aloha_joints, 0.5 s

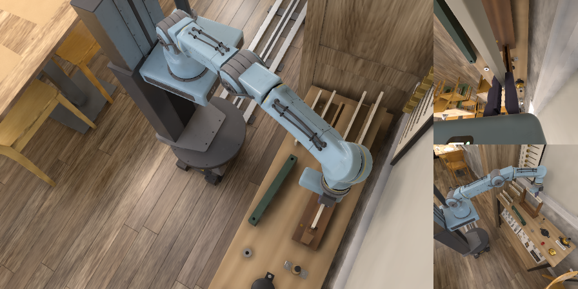R joints 24 60 7 33 -49 98 41, 704 -314 1090, 0 -23 -97, 100 0 0, 7. Torso joints 579. Base. Camera 682 -569 2021, -30 27 -91, 87 48 -15
[0.427, 1.055, 0.118, 0.579, -0.849, 1.715, 0.710, 0.09, 0.579, 0.000, 0.000, 0.000]

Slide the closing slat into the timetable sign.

[0.415, 1.045, 0.114, 0.791, -0.821, 1.455, 0.913, 0.00, 0.579, 0.000, 0.000, 0.000]
